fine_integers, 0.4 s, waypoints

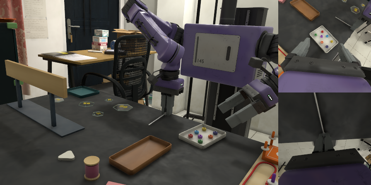R 433 -3 13, -2 0 -100, 17 -98 0, 9. L 463 228 80, 46 -61 -65, -80 -60 0, 94. Camera 1087 475 320, -70 -66 -29, -70 72 4
43265,-256,1293,31291,2749,-374,870,46344,22848,7990,22907,-11387,10543,9400

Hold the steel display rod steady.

43199,-277,2942,31499,3058,538,41,46340,22858,7990,22909,-11385,10544,9400
